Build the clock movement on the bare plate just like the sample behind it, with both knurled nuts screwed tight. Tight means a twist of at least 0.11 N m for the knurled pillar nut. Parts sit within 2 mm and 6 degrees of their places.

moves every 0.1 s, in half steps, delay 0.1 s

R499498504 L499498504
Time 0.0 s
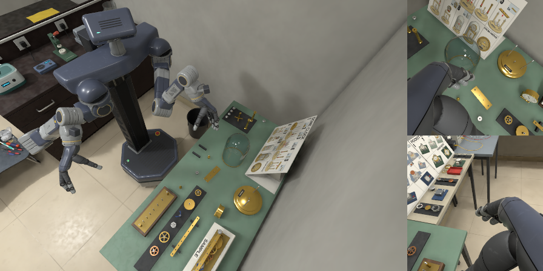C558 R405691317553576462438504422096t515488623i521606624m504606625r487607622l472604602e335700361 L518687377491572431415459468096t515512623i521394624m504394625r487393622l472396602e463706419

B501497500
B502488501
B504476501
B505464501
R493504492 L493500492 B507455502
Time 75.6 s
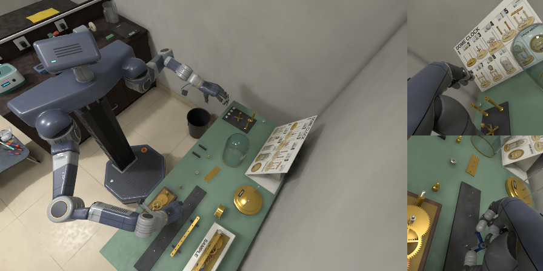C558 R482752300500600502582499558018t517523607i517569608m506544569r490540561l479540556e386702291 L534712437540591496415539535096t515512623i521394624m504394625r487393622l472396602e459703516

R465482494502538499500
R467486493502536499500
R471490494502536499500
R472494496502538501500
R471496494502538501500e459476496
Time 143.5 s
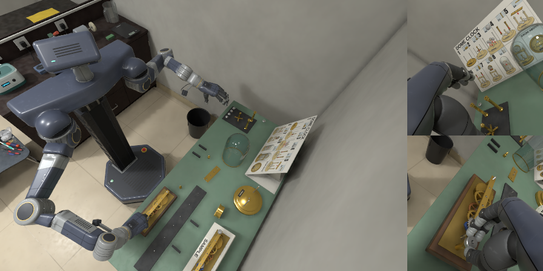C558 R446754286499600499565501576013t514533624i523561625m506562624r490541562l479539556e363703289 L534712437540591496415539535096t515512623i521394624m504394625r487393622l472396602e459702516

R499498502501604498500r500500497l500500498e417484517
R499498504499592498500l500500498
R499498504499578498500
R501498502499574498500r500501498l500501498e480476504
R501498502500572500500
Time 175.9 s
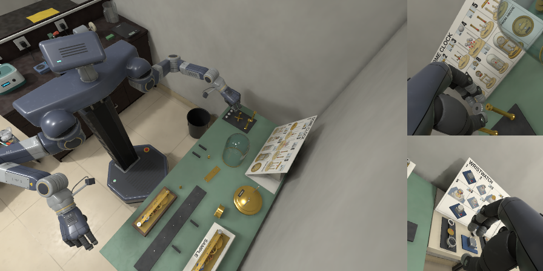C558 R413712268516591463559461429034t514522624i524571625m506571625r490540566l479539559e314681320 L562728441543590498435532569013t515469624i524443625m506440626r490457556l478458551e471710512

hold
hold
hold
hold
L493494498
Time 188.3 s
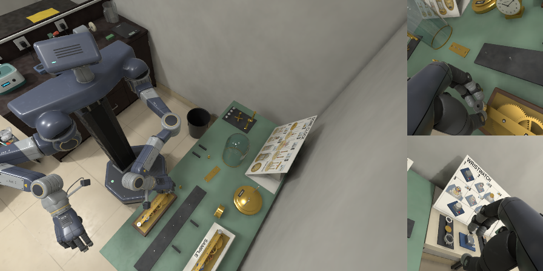C558 R411712267516591463559461429034t514522624i524571625m506571625r490540566l479539559e310681319 L474753325500600500403500476013t516466624i524438625m506439624r490460563l479461557e480697389

L501498502498608501500r500500497l500500498e569484575
L501498502498608501500r500500497l500500498
L499498502500608500500e558488587
L498498501500604500500r499499498l500499498
L498498501499596502500e534496571
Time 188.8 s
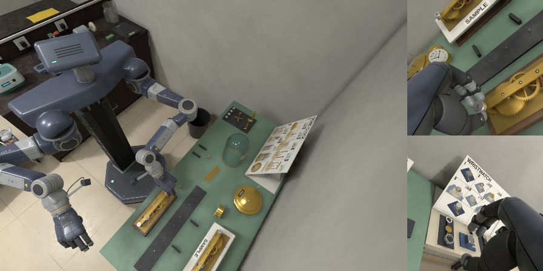C558 R412712267516591463559461429034t514522624i524571625m506571625r490540566l479539559e310681319 L474754325500600501429500570012t515467624i524439625m505440624r491460559l479460553e498693410

L496498501499590502500e526484559
L496498501499582502500t500489497m501504499r500499499l500499499
L496498501498574501500e507508525
L496496501498572501500
L497498503498572501500t502487496m500505498r500499499l500500499
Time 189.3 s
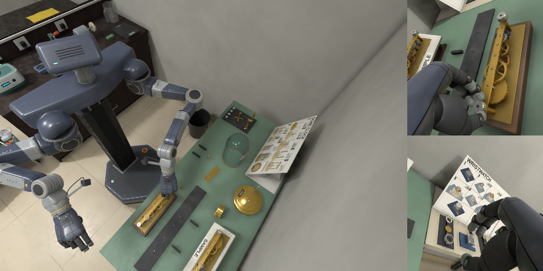C558 R412712267515591463559461429034t514522624i524571625m506571625r490540566l479539559e310681319 L474753325500600501501499600013t514467624i524439625m506439625r490459557l478458552e504692424

L497498503498572501500
L496498501500574500500
L496498501500584500500e473556452
L497498503500596500500
L497498503500604500500
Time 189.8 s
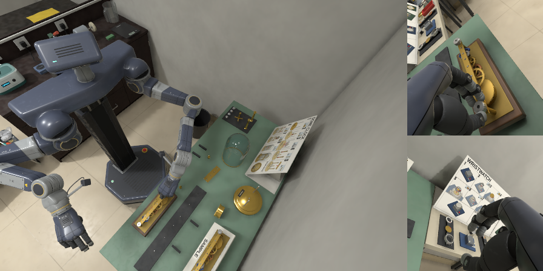C558 R412712267516591463559461429034t514522624i524571625m506571625r490540566l479539559e310681319 L474753325500600500565500576013t515467624i524440625m506440625r490458556l478458551e501703420

L497500503502606499500
L495498504502592499500
L495498504500570500500
L497498505500554500500
L497498505501550498500
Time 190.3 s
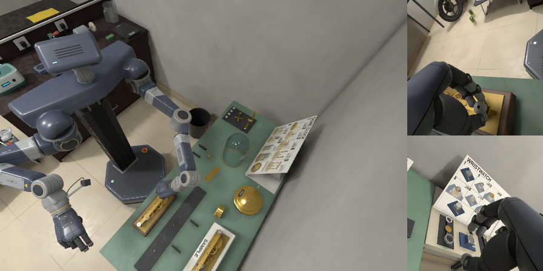C558 R411712267515591463559461429034t514522624i524571625m506571625r490540566l479539559e310681319 L474754325499600499600501501013t516468624i524440625m506440624r490458556l478458551e487701396

L497498505501544498500
L495496506501526498500
hold
hold
hold
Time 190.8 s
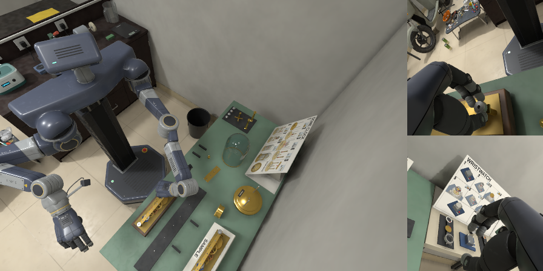C558 R411712267516591463559461429034t514522624i524571625m506571625r490540566l479539559e310681319 L474753325499600499596501472013t516468624i524440625m506441624r490458556l478458551e475697385

L497498505t499491497i499503499m500502499r500499500
L497498505502496499500t500498500i500501500m500501500r500499500
Lt500501500i500499500m500499500r500501500
L497498505501492498500t500502500i500497500m500497500r500501500
L499500504501472498500t500503500i500496500m500496500e548510540
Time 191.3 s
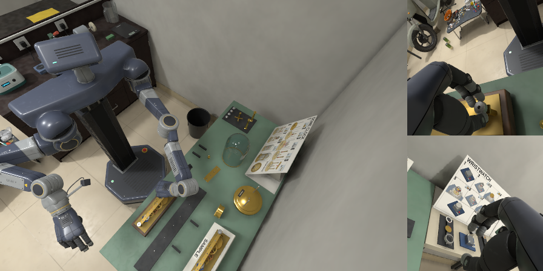C558 R411712267516591463559461429034t514522624i524571625m506571625r490540566l479539559e310681319 L474753325499600500596501474015t516470625i524439625m506440624r490458556l478458551e474697385

L500500506500452500500
L502498508500442500500m500498500
L502498506500434500500
L499498504500416500500i500499500m500499500r500501502l500501501e562524590
L499498502500404500500m500498501r500501506l501502505
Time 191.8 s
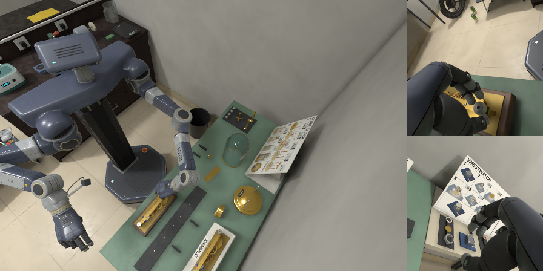C558 R412712267516591463559461429034t514522624i524571625m506571625r490540566l479539559e310681319 L474754325500600500599500516022t516473625i524436625m506436624r490458556l478458551e490703401

L499498504498402501500t499500500i500499500l500501504
L499498504498404501500i500499500l501502504e536498577
L499498504498410501500m500499500r500500502l501501504
L501498502498418501500r500500502l501501504
L498498501500422500500r500500502e510480518
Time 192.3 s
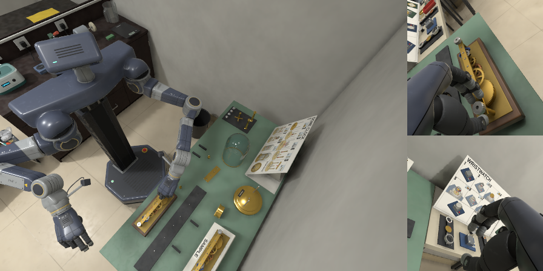C558 R411712267516591463559461429034t514522624i524571625m506571625r490540566l479539559e310681319 L474753325500600500550500587024t515473625i524434625m506434625r490459562l479461557e502703423

L499498502501424502500r500500502
L499500502501424502500r500500502
L501500502500422500500
L499498502499414498500
L501498502500406500500e475500439
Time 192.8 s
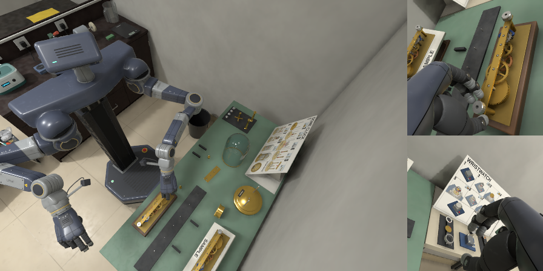C558 R411712267516591463559461429034t514522624i524571625m506571625r490540566l479539559e310681319 L474754325500600500481499598024t515473625i524434625m506434625r490459565l479461559e503699423

L500500500500400500500
L501500502502394499500e452498410
L499500502502390499500
L499498502501388498500
L499500504502390499500e425514416
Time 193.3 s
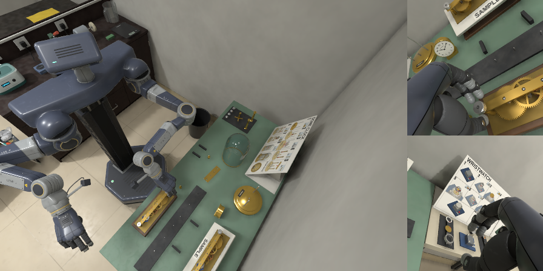C558 R411712267515591463559461429034t514522624i524571625m506571625r490540566l479539559e310681319 L474753325499600499409500543024t515473625i524434625m506434625r490459566l479461559e493700403

L499500504502390499500
L497500505502390501500e419502432
L496502507502396501500t500496500i500503500m500503500e425474437
L499498504502434499500t500494500i500505500m500505500
hold
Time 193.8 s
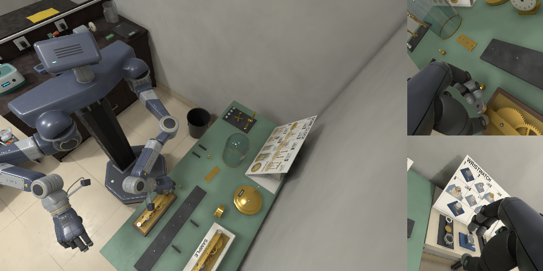C558 R411712267515591463559461429034t514522624i524571625m506571625r490540566l479539559e310681319 L474754325499600500416500445023t515472625i524434625m506434625r490459566l479461559e473700385

L499498504500500500500t500498500i500501500m500501500
L499498504498510501500t500494498i499503499m500502499r500500499
L501500504498546501500t501490496i499505498m500504498r500500497l500500498e535494521
L501500502500586500500t500492498i499503499m500502499l501500497
L501498504500604500500t500492498i499504499m500503499r500500497e573480555
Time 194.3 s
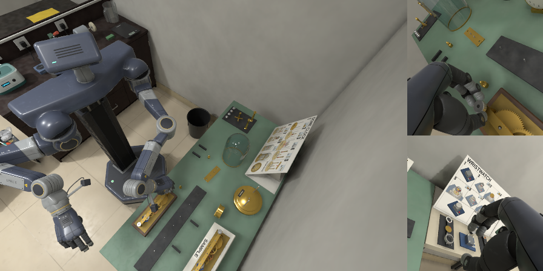C558 R411712267516591463559461429034t514522624i524571625m506571625r490540566l479539559e310681319 L474754325500600500414500449014t515467624i524438625m506439625r490459564l479461559e474698385

L501498504500608500500t501491498r500500497l501499497
L499498502500608500500t501489497i499505499m500504499
L499498502500608500500t501487496i499506498r500500497l500500498e565484579
L501498502498608501500m500505498l500500498
L499498502498608501500t501489496m500504498r499499497l500500498e554488588
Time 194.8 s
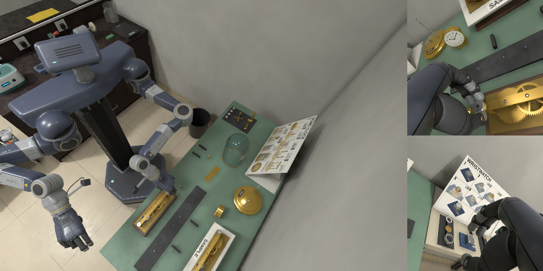C558 R411712267516591463559461429034t514522624i524571625m506571625r490540566l479539559e310681319 L474754325500600501411500545013t515467624i523438625m506439625r491459560l479461555e493694403

L499498502499600502500t501488496m500505498l500499498
L498498501499592502500e527490561
L498498501499584502500r500499498l500499499
L498498501498578501500l500499499e512498532
L498498501498572501500
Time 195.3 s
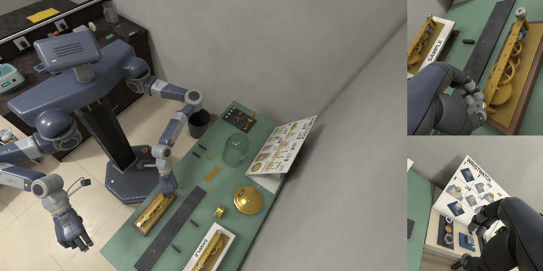C558 R412712267515591463559461429034t514522624i524571625m506571625r490540566l479539559e310680319 L474754326500600501481499598013t515466624i523438625m506439625r490458557l479460552e503691422

L498496501498570501500
L498498501498572501500
L496498501498574501500
L496496501500578500500e478554463
L496498501500590500500
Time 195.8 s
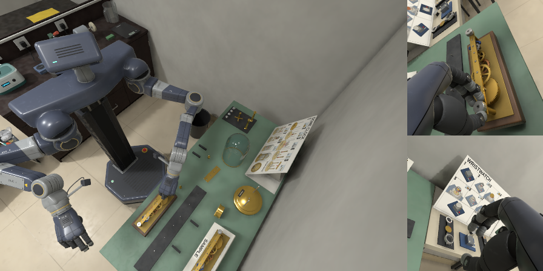C558 R412712267515591463559461429034t514522624i524571625m506571625r490540566l479539559e310681319 L474753325500600500552500585013t515467624i523439625m507439625r490458556l478459551e502702421

L497500503500600500500
L497498503500604500500
L497498503502600499500
L495498504502582499500
L495498504502562499500
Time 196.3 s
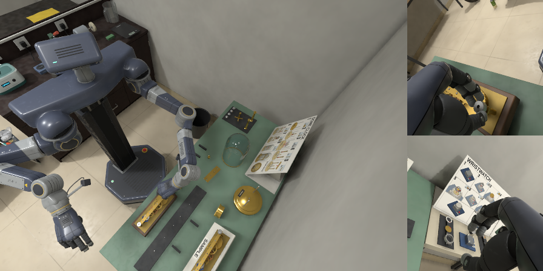C558 R411712267515591463559461429034t514522624i524571625m506571625r490540566l479539559e310681319 L474754325500600499598500520013t516467624i523439625m507440624r490458556l478459551e492703402

L495498504502552499500
L495498506501550498500
L495498506501536498500t499487496i500505499r500499500l500499500
L495498506502516499500
hold
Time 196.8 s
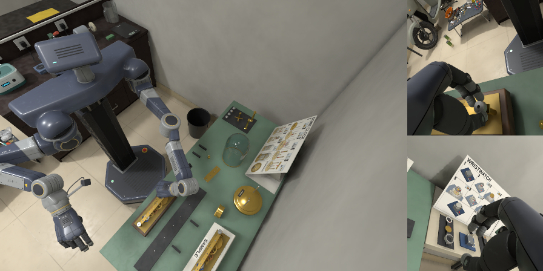C558 R411712267515591463559461429034t514522624i524571625m506571625r490540566l479539559e310681319 L474754325499600499596500474013t516468624i523439625m507440624r490458556l478459551e475697385

hold
Lt499488497i499504499m499503499
L495498506501496498500t500495498i500502499m500501499
Lt501500500i500499500m501500500
L497500505502492499500t500502500i500498500m501498500
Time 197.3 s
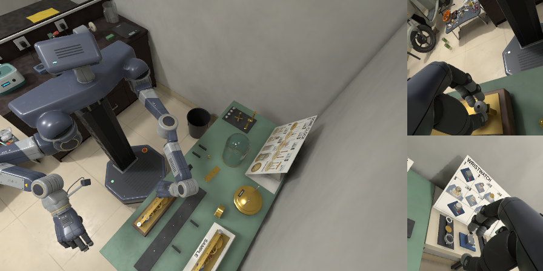C558 R411712267516591463559461429034t514522624i524571625m506571625r490540566l479539559e310681319 L474754325500600499596500473013t515468624i524439625m506440624r490457556l478458551e475697385

L497500505502472499500t500502500i500496500m500497500
L498500507500452500500t500502500m500496500e574522565
L500498508500444500500
L502498506500434500500i500499500
L499498504500416500500e562526590
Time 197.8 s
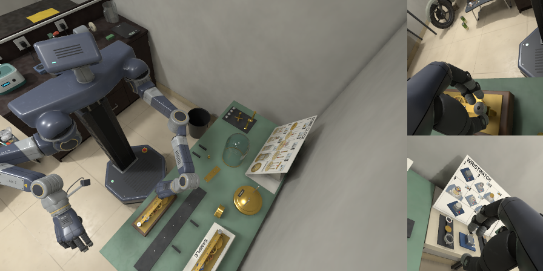C558 R412712267516591463559461429034t514522624i524571625m506571625r490540566l479539559e310681319 L474754325500600500600500509022t516472624i524435625m507436624r490457556l478458551e490702401

L499498502500404500500r500501502l500501501
L499498504498402501500t500501500m499499501r500502504l501502505
L499498504498404501500i500499501r500501503l500501503e536498577
L499498504498410501500t499501500r500501506l501502503
L499498502498418501500m500499500r500501505l501502503
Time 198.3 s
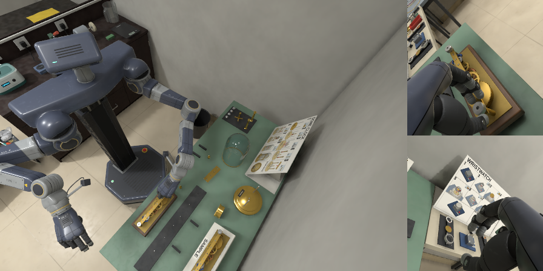C558 R411712267516591463559461429034t514522624i524571625m506571625r490540566l479539559e310681319 L474754325500600501563499577023t516472624i524434625m506434625r490459559l478460555e501705420

L498500501500422500500
L501498502500424500500r500500502l500500502e505480503
L499498502501424502500r500500502
L499500502501422502500l500500501
L499498502500414500500l500500502
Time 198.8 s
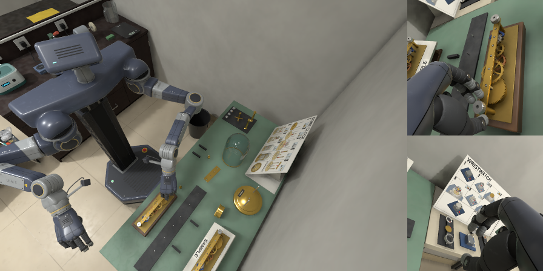C558 R411712267516591463559461429034t514522624i524571625m506571625r490540566l479539559e310681319 L474754325500600501495499600024t515473624i524434626m506434625r490460565l479461558e504699424

L501498502499406498500e476500440
L500498500499400498500
L500500500500394500500e453500412
L499500502502390499500
L501498504502390499500
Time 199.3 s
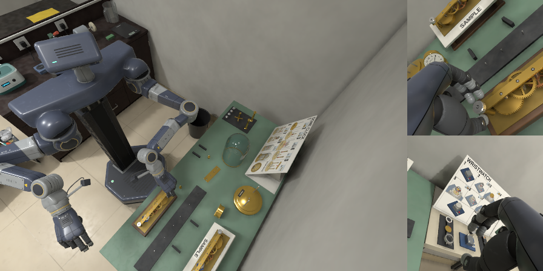C558 R411712267515591463559461429034t514522624i524571625m506571625r490540566l479539559e310681319 L474754325499600499420500560024t515473624i524434626m506434625r490460566l478461560e496700408

L499500504502390499500e425514418
L499500504502390499500
L497500505502390499500e419500430
L497504505502396501500t500496500i499505499m500503500e425474439
L497500505502434499500t500495500i499506499m500505500
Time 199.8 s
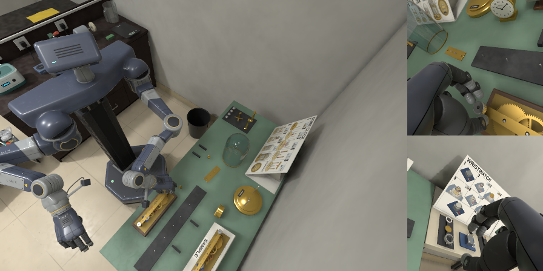C558 R411712267515591463559461429034t514522624i524571625m506571625r490540566l479539559e310681319 L474754325500600500411500453024t515473624i524434626m506434625r490460566l478461560e473700385

L499496504500478500500t500495500m500505500
L499498504t500499500i500501500m500500499
L499498504500510500500t500496498i500502499m500501499r500500499l500499499
L499498502500546500500t501491497i499504499m500502499r500500497l501500497e530492518
L501498502500584500500m500503499l501499497
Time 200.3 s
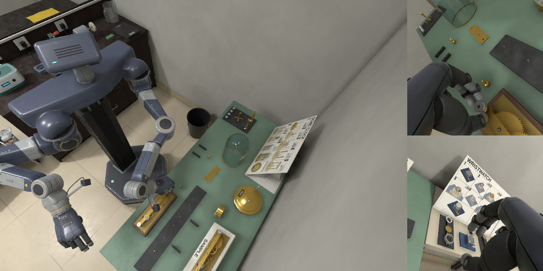C558 R412712267516591463559461429034t514522624i524571625m506571625r490540566l479539559e310680319 L474754325500600500418500443016t515469624i524438625m506438624r490460565l478461559e474698385

L501498504498604501500t501491498i499506499m500504499r500500497e576484559
L501498504498608501500t500490497i499507498r500500497l501500497
L501498502500608500500t500488497r500500497l500500498e569482571
L498498501500608500500m500503498r500500497l500500498
L499498502500608500500t501487496i499507498m500505498r500500497l500500498e561486586
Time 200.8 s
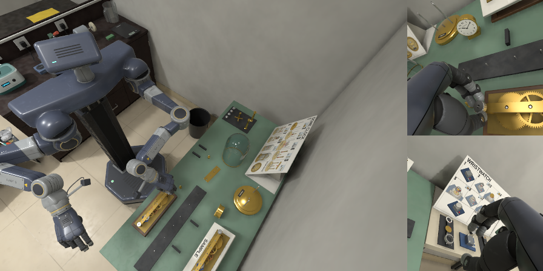C558 R411712267516591463559461429034t514522624i524571625m506571625r490540566l479539559e310681319 L474754325500600500404500526013t515467624i523439625m506439624r491460561l479461555e490695399

L499498502498608501500l500499498
L499498502499600502500t501489497m500505499r500499498l500499498e540494578
L496498501499592502500t501488496e530484564
L496498501498586501500i499508497m500505498r499499499l500499499
L496498501500578500500r499499499l500499499e512498534
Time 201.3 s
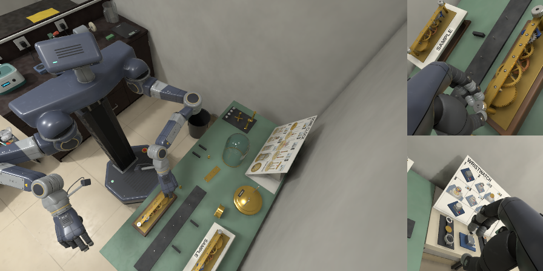C558 R412712267516591463559461429034t514522624i524571625m506571625r490540566l479539559e310681319 L474754325500600501466499594013t515467624i523439625m506439625r491459558l479459552e503692419

L496498501498572501500
L499498502498570501500
L499498502499572502500i499506498r500499499
L497498503500574500500
L496496501500578500500e477554465
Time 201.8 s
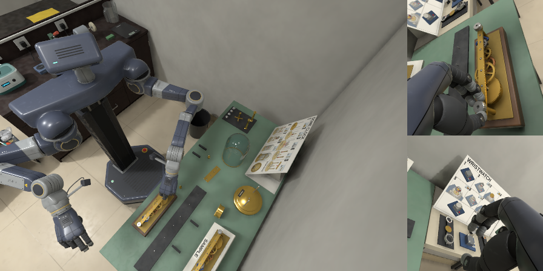C558 R411712267516591463559461429034t514522624i524571625m506571625r490540566l479539559e310681319 L474754325500600500534500594013t515467624i524440625m506439624r490458557l478458551e504697424

L496498501500590500500
L497500503500600500500
L497498503500604500500
L497498503500600500500
L497498503500580500500
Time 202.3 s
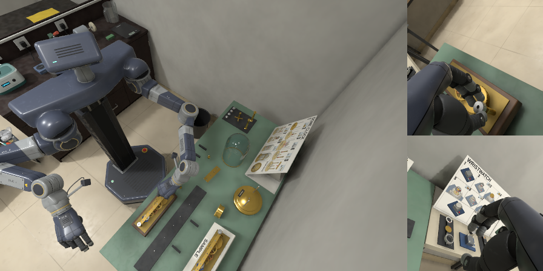C558 R412712267515591463559461429034t514522624i524571625m506571625r490540566l479539559e310681319 L474754325500600500593500537013t515468624i524440625m506440624r490458556l478458551e495704408

L497498503500562500500
L497498505501552498500
L497498505501550498500
L497496505501536498500
Lt499486496i499505499r500499500
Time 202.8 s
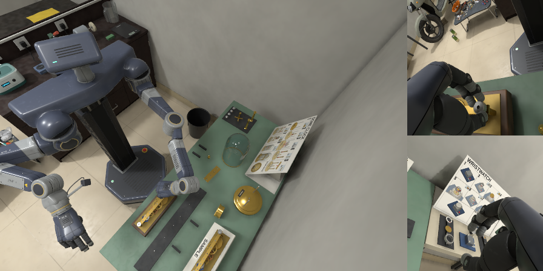C558 R412712267515591463559461429034t514522624i524571625m506571625r490540566l479539559e310680319 L474754325499600500598501478013t516468624i524440625m507440624r490458556l478458551e477698387

hold
hold
L497498505t499487496
L497498505501498498500t500494498i500502499m500502499
L497498505501496498500t501500500i500499500m500499500
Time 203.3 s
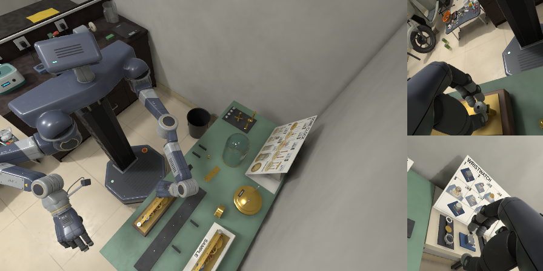C558 R412712267515591463559461429034t514522624i524571625m506571625r490540566l479539559e310680319 L474754325499600500596501472013t516468624i524440625m507440624r490457556l478458551e474697384

L497498505499490498500t500502500i500498500m500498500
L499500504499472498500t500502500i500496500m500497500
L501500504500452500500t500502500i500496500m500496500e566520560
L502498506500442500500
L500498506500434500500i500499500
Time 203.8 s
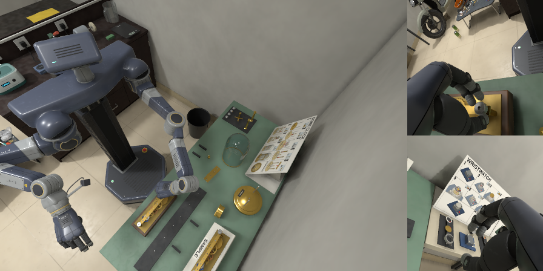C558 R411712267516591463559461429034t514522624i524571625m506571625r490540566l479539559e310681319 L474754325500600500600500492020t516472624i524437625m507437624r490457556l478458551e484700393

L499498504500416500500i500499500r500501502l500501502e562526588
L501498502500404500500t499500500i500499500m500499501r500500504l500501503
L501498504500402500500m500498501r500501505l501503504
L501498504498404501500i500499500r500501503l501501505e536498577
L499498502498410501500r500503504
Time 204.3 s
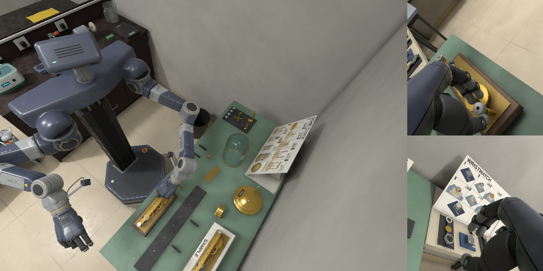C558 R411712267516591463559461429034t514522624i524571625m506571625r490540566l479539559e310681319 L474754325500600501576499565023t516473624i524435625m507435625r490458560l478460554e499706416

L499498502498418501500r500502503l500500503
L499500502500422500500r500501503
L499498502500424500500r500500502l500500502e506480505
L499498502500424500500
L499500502500422500500r500499501
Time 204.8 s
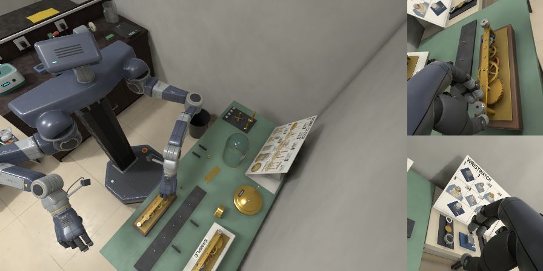C558 R411712267516591463559461429034t514522624i524571625m506571625r490540566l479539559e310681319 L474754325500600500509500600024t515473624i524434625m507434625r490460565l479461559e504700425

L499500502500414500500
L501500502500406500500e475498439
L500498500500400500500
L501498502500394500500e453502414
L501500502502390499500
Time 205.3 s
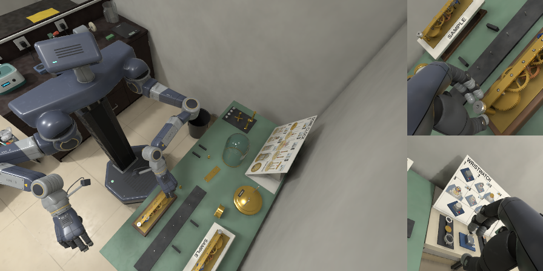C558 R411712267515591463559461429034t514522624i524571625m506571625r490540566l479539559e310680319 L474754325499600500434500575024t515473624i524434625m507434625r490460566l479461560e499699413

L501498502502390499500
L499500504502390499500e425512416
L499500504502390499500
L497500505502390499500e419500430
L496502507502396501500t500496500i500502500m500503500e425478437
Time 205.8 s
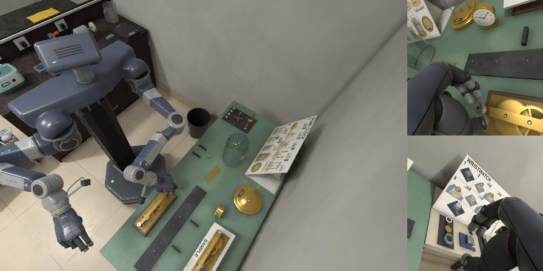C558 R411712267515591463559461429034t514522624i524571625m506571625r490540566l479539559e310680319 L474753325500600499402500482024t515473624i524434625m507434625r490460566l479461560e481702391

L497500505502434499500t500495500i500504500m500504500e451470461
Lt500495500m500505500
L501498504500500500500t500497500i500504500m500504500
L501498504498510501500t500497499i500501500m500501500
L501498502498546501500t500492497i499502499m500502499r500500498l500500498
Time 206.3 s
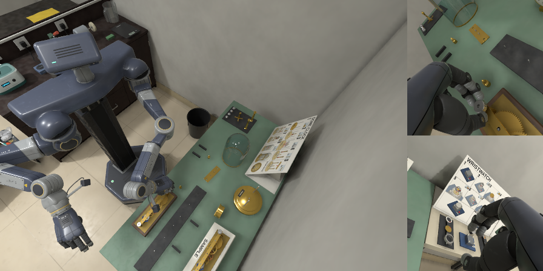C558 R411712267515591463559461429034t514522624i524571625m506571625r490540566l479539559e310680319 L474754325500600500422500438016t515469625i524437625m507439625r490460566l479461560e471698383

L501498502500584500500t501486495i499504498m499504497r500500497l501500497e561490542
L501498504500604500500i499505498m499505497
L501498504500608500500t501487496i499506498m500506497r500500497l501499497e574482565
L501496502500608500500m500505498r500500497
L501496502500608500500l500500498e565486579
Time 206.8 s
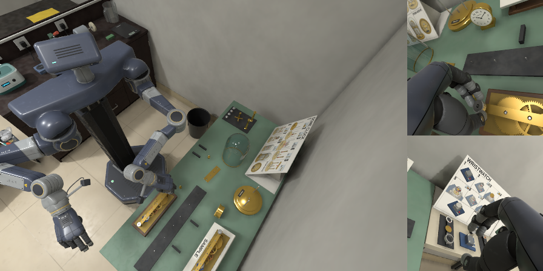C558 R411712267516591463559461429034t514522624i524571625m506571625r490540566l479539559e310680319 L474754325500600500400500506013t516466624i523438625m506439624r490460562l479460557e486696394

L501498502498610501500r500500497l500500498e561486586
L501498502498608501500
L499496502498600501500r500499497l500499498e541498580
L498496501499592502500e530484566
L498498501499586502500t500488496l500499498
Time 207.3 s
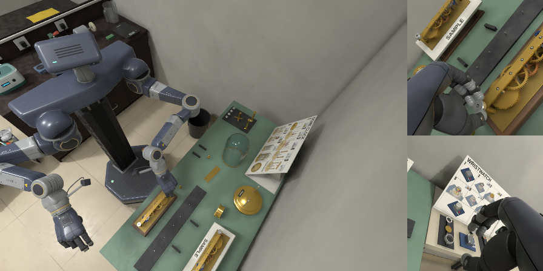C558 R412712267516591463559461429034t514522624i524571625m506571625r490540566l479539559e310681319 L474754326500600501451500587013t516466624i523438625m506439624r490459558l479459553e501693416

L498498501498578501500r499499499e512496534
L498496501498572501500
L498496501498570501500
L498498501498572501500r500499499
L498496501498574501500
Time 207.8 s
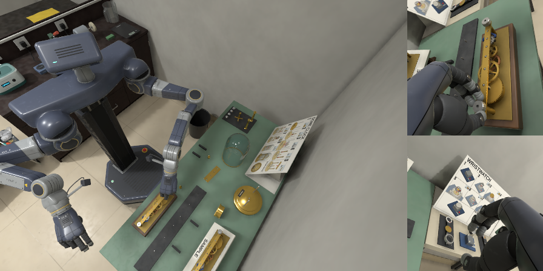C558 R412712267516591463559461429034t514522624i524571625m506571625r490540566l479539559e310681319 L474754325500600501521499598013t514467624i523438624m506439624r490458557l478458552e504694424

L496496501500578500500e478558467
L496498501500590500500
L496498501500600500500
L496498501500604500500
L497498503502600499500
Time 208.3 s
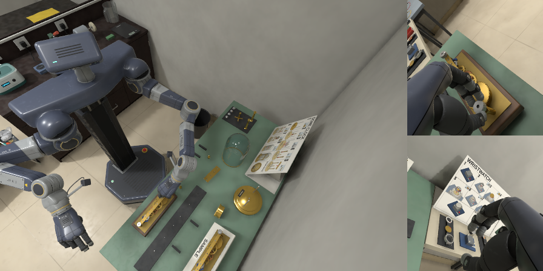C558 R412712267515591463559461429034t514522624i524571625m506571625r490540566l479539559e310680319 L474754325500600500584500555013t515467624i523439624m506440624r490457556l478458551e498705413

L495498504502582499500
L495498504502562499500
L495498504502552499500
L495498504502550499500
L495496506502536499500
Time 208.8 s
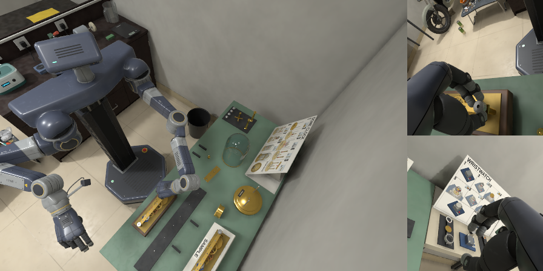C558 R412712267515591463559461429034t514522624i524571625m506571625r490540566l479539559e310680319 L474754325499600499599500488013t515467624i523439624m506440624r490457556l478458551e482699391

L493496506501516498500
hold
L495498506502502499500t499487496m500503499
L495496506
hold
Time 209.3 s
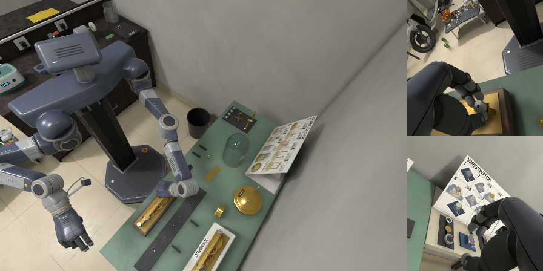C558 R412712267515591463559461429034t514522624i524571625m506571625r490540566l479539559e310680319 L474754325499600499596500472013t516467624i523438624m506440624r490457556l478458551e472696384

Lt499488496m500503499
L495498506502498499500t499495499i500502500m500501500
Lt500501500i500499500m500499500
L495498506500496500500t500502500i500498500m500498500
L495498506500494500500t500502500i500497500m500497500
